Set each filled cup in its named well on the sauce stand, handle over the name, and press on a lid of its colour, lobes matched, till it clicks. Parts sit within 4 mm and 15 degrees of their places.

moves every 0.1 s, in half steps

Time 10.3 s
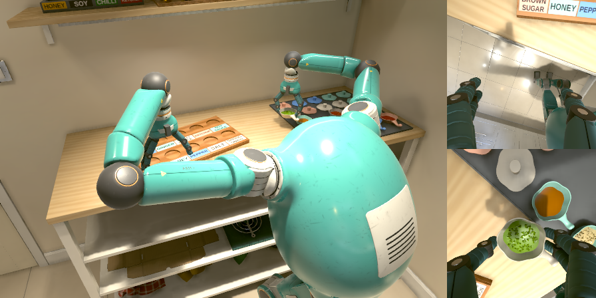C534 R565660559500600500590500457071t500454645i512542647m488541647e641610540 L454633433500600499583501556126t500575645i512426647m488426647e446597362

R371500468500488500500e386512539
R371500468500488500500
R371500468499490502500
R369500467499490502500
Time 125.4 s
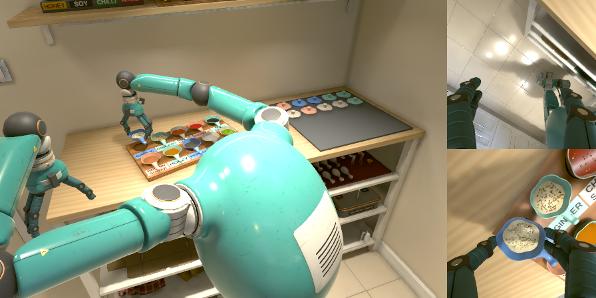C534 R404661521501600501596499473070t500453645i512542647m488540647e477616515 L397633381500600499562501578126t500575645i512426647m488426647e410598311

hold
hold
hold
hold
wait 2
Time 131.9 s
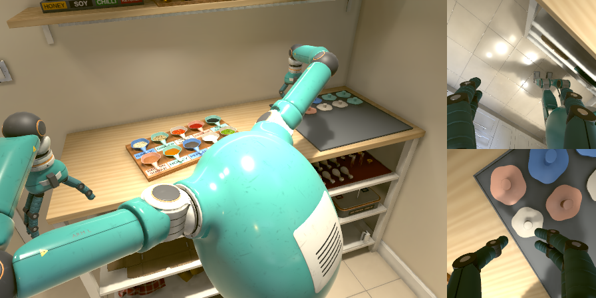C534 R580661587499600500599501490043t500470645i512529646m488529647e588592512 L396633381500600500562501578126t500575645i512426647m488426647e410598311

R517530508
R505518504
R500506500
hold
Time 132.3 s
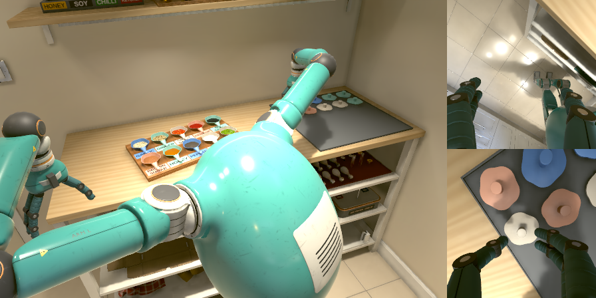C534 R582665588500600500600500491043t500470645i512529646m488529647e587593514 L396633381500600499562501578126t500575645i512426647m488426647e410598311

hold
hold
R500510500t500504500i500496500m500495500
R501522498
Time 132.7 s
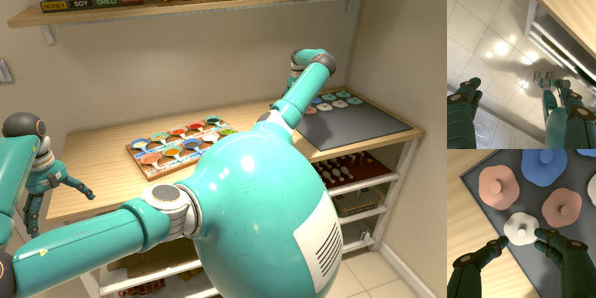C534 R582667587500600500600500490039t500471645i512528646m488528647e587593514 L396633381500600499562501578126t500575645i512426647m488426647e410598311

R500532500500502500500t500504500i500496500m500495500
R500534500t500504500i500496500m500495500
R500530500t500504500i500496500m500495500
R500522500t500504500i500496500m500495500
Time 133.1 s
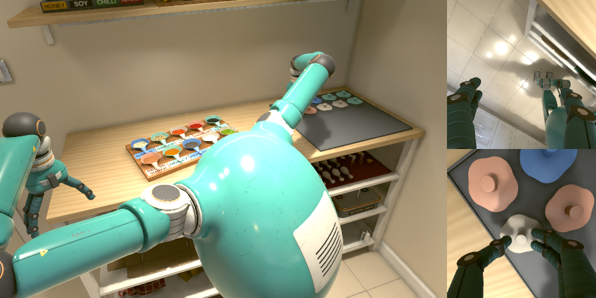C534 R582673587500600500599500490029t500476645i512523646m488522647e587594515 L396633381500600499562501578126t500575645i512426647m488426647e410598311

R500512500t500504500i500496500m500495500
Rt500504500i500496500m500495500
Rt500504500i500496500m500495500
Rt500504500i500496500m500495500
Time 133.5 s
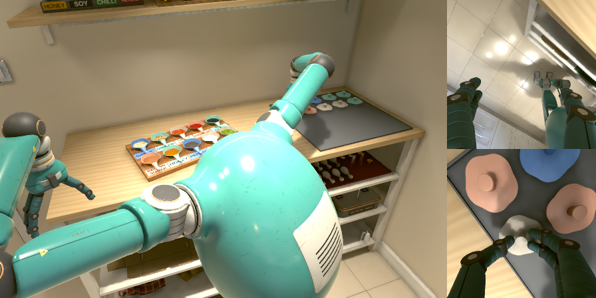C534 R582674587500600500599500490020t500480645i512519646m488516647e586594515 L396633381500600499562501578126t500575645i512426647m488426647e410598311

Rt500504500i500496500m500495500
Rt500504500i500496500m500495500
Rt500504500i500496500m500495500
Rt500499500i500496500m500500499
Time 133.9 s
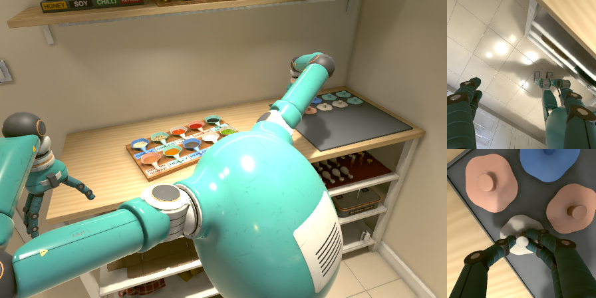C534 R582674587500600500599500490013t500483646i512514646m488513647e586594515 L396633381500600499562501578126t500575645i512426647m488426647e410598311

Ri500496500m500500499
Ri500496500
R500498500i500496500
R498482499i500495500e508500493
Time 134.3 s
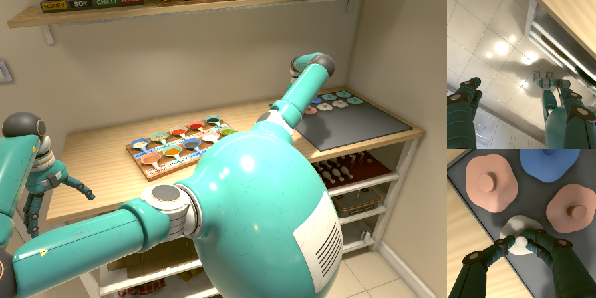C534 R582674587500600500599500490014t500481645i512511647m488514646e587594515 L396633381500600499562501578126t500575645i512426647m488426647e410598311

R498462499i500499500e511500488
R492440497t500505499i500498499m500497499e508490486
R479428491t500507498i500497498m500495499e505484484
R443438479e506482482
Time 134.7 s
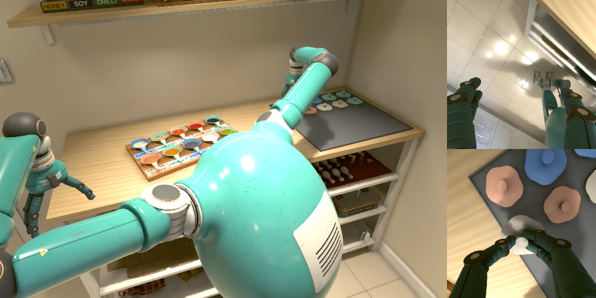C534 R579660586500600500599500489010t500484645i512509646m488513646e588593512 L396633381500600499562501578126t500575645i512426647m488426647e410597311

R407462470500502500500t500507498i500495498m500494498
R388480465t500507497i500494498m500493497
R384496461498504499500t500509497m500492497
R379502461497504500500i500494498
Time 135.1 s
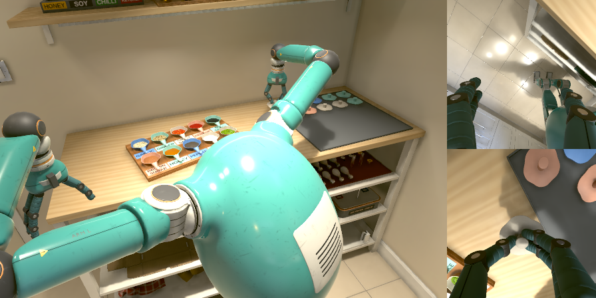C534 R554657578501600501599499487008t500485645i512508646m488512646e588590510 L396633381500600499562501578126t500575645i512426647m488426647e410598311

R379502461497504500500t500509496i500493497m500492497
R379500461499504502500m500491497e483520529
R379500461499504502500t500509496
R381500462499504502500t500509497i500493497m500491497
